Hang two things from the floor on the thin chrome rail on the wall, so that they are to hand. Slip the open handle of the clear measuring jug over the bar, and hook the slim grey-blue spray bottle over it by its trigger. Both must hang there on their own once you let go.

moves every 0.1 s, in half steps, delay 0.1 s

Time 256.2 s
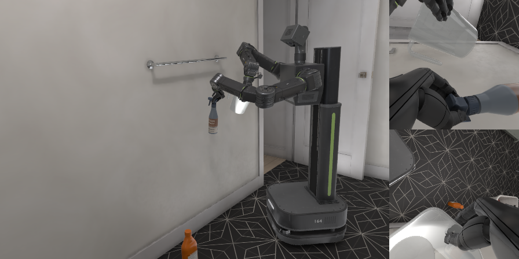C515 R572575691468578554497556417000t513536605i518546606m504544604r489540602l476541592e587503756 L526573690450572548432501427015t512474604i516447605m503447604r489448602l476449592e584558607

hold
hold
hold
Rm500494497
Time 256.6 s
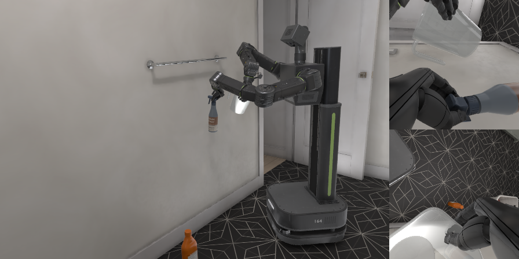C515 R572575691468578554497556417000t513536605i518546606m504544604r489540602l476541592e587503756 L526572690450572548431502427015t512474604i516447605m503447604r489448602l476449592e584558607

hold
R504498501 L504496501
hold
R504498501502500501500
hold
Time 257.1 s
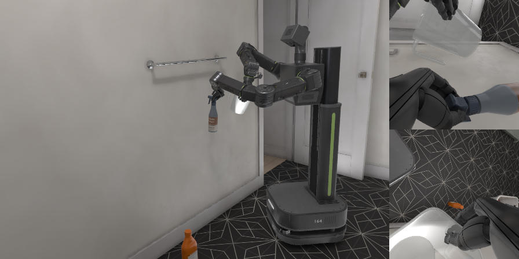C515 R572575691468578554497556417000t513536605i518546606m503544604r489540602l476541592e587503756 L526572690450572548431502427015t512474604i516447605m503447604r489448602l476449592e584558607

hold
hold
R503494502 L504492501
R503486502e499490502 L504486501e498486503
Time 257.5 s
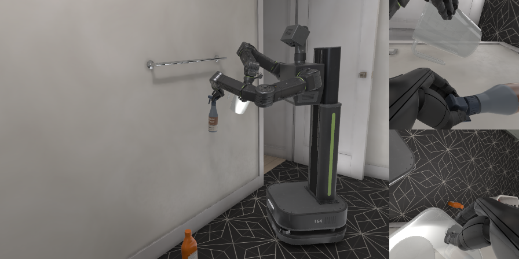C515 R572575691468578554497556417000t513536605i518546606m503544604r489540602l476541592e588503756 L526572690450572548431502427015t512474604i516447605m503447604r489448602l476449592e584558607

R504474501e498480499 L504474501e498476503
R503464500e497466498 L503464500e498464503
R503454500e497458498 L503454500e498456503
R502446501e498450499 L503444500e498448503
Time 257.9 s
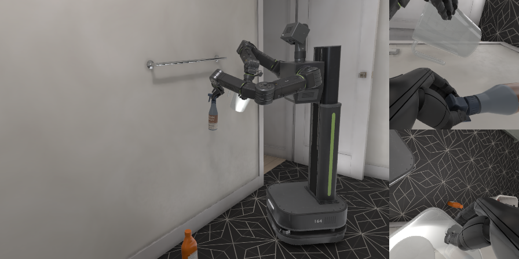C515 R572571691468578554497556417000t513536605i518546606m503544604r489540602l476541592e588500756 L526568690450572548431502427015t512474604i516447605m503447604r489448602l476449592e584555607

R502436501e502446501 L504434501e496442505
R503432502e502444501 L504430501e496440505
R504434501e502444501 L504432501e496440505
R503442500e498446499 L503440500e498444503
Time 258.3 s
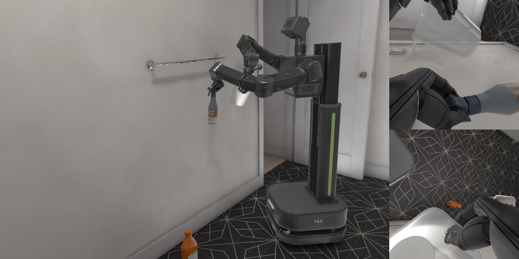C515 R572561691468578554497556417000t513536605i518546606m503544604r489540602l476541592e588491757 L526558690450572548431502427015t512474604i516447605m503447604r489448602l476449592e584546607

R503442500e498446499 L502440501e498444503
R503446500e498448499 L502444501t502464480r501505498e499446504
R502444501e498448499 L504442501e498446503
R503446502e498448499 L504444501e498448503
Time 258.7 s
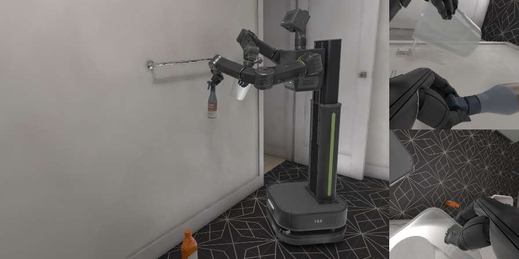C515 R572551691468578554497556417000t513536605i518546606m503544604r489540602l476541592e588480757 L526547690450572548431502427015t512474604i516447605m503447604r489447602l476449592e584534607

R502442501e498448499 L504442501e498446503
R503444500e498448499 L503444500e498446503
R503446500e498448499 L503444500e498446503
R504448501e498448499 L503446500e498448503
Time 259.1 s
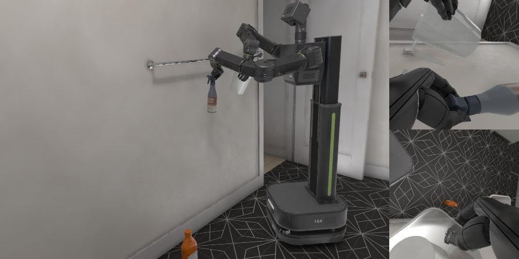C515 R572543691468578554497556417000t513536605i518546606m503544604r489540602l476541592e588473757 L526540690450572548431502427015t512474604i516447605m503447604r489447602l476449592e584527607

R504444501e498448499 L504442501e498446503
R504444501e498448499 L504442501e499446504
R503442500e498448499 L504440501e498444503
R502444501e498448499 L504444501e499446504
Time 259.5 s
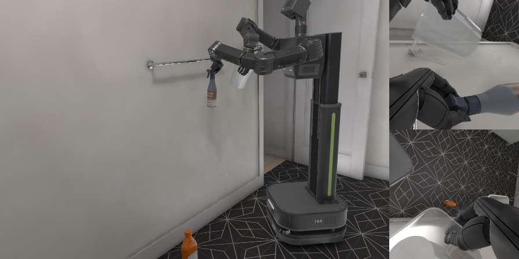C515 R572534691468578554497556417000t513536605i518546606m503544604r489540602l476541592e588464757 L526531690450572548431502427015t512474604i516447605m503447604r489447602l476449592e584518607

R502444501e498448499 L503442500e499446504
R503444502e498446499 L503442500e498446506
R504444501e498446499 L503442500e499444504
R504444501e498446499 L504442501e498444503
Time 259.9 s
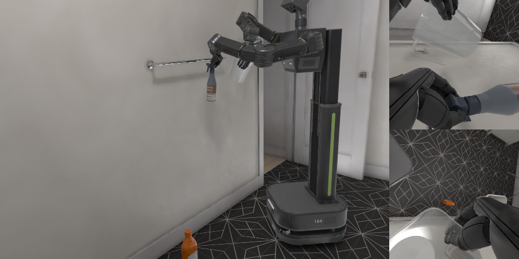C515 R572525691468578554497556417000t513536605i518546606m503544604r489540602l476541592e588455757 L526522690450572548431502427015t512474604i516447605m503447604r489447602l476449592e584509607

R503442500e498448499 L504442501e498444503
R503442500e498448499 L504442501e496446505
R503444500t503530483i498475485m500495498r501496498e498448499 L504444501e498446506
R503446502e498448499 L504444501e498446506
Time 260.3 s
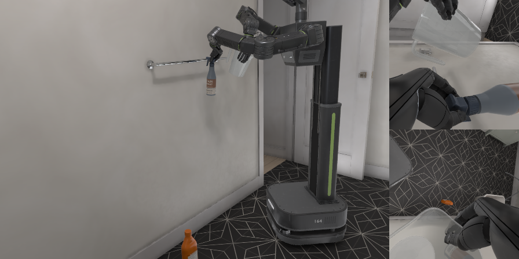C515 R572516691468578554497556417000t513536605i518546606m503544604r489540602l476541592e588446757 L526513690450572548431502427015t512474604i516447605m503447604r489447602l476449592e584500607

R503444502e498448499 L504442501e499446504
R503446502e498448499 L504444501e499446504
R504452501e497450498 L504450501e499448504
R504460501e495456496 L504460501e499456504
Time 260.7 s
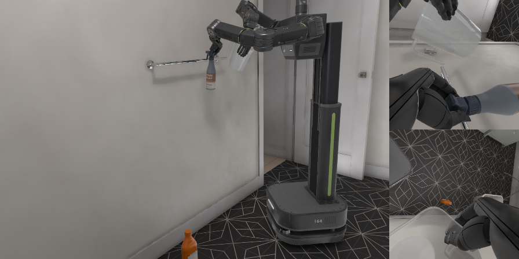C515 R572507691468578554497556417000t513536605i517546605m503544605r489539602l476541592e588437757 L526504690450572548431502427015t512474604i516447605m503447604r489447602l476449592e584491607

R503472500e495470496 L503470500
R503482500r501498499e497484498
Re498494499
hold
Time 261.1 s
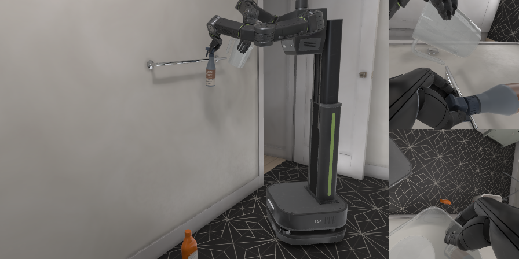C515 R572503691468578554497556417000t513536605i517546605m503544605r490539602l476541592e587431756 L526500690450572548431502427015t512474604i516447605m503447604r489447602l476449592e584486607

L504494501
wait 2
R486498519501500498500
R468498536503498500500
R453498550
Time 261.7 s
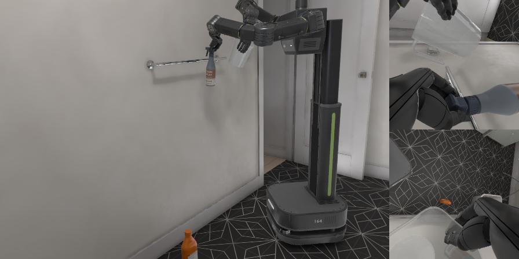C515 R571503691468578554497556418000t513536605i517546605m503544605r490539602l476541592e587431757 L526500690450572548431502427015t512474604i516447605m503447604r489447602l476449592e584485606

R447496555503496500500
R448504554
R452516552
R458532544503498500500e494526528
